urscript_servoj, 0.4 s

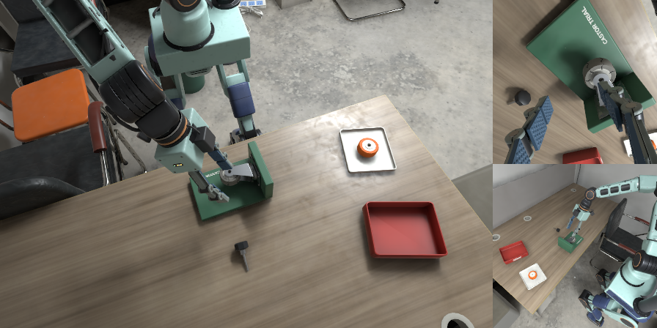R joints 63 44 70 109 -30 49 -55, 513 -8 111, 14 31 -94, -95 32 -3, 68. Torso joints 235. Base. Camera 798 1 693, -47 8 -88, 25 97 -5
servoj([1.1027, 0.7616, 1.2242, 1.8979, -0.5165, 0.8513, -0.9641])
rq_move(130)
set_torso([0.235])
set_base([0.000, 0.000, 0.0000])

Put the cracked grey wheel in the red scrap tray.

servoj([1.1595, 0.9179, 1.3214, 1.8348, -0.5197, 1.0855, -1.3497])
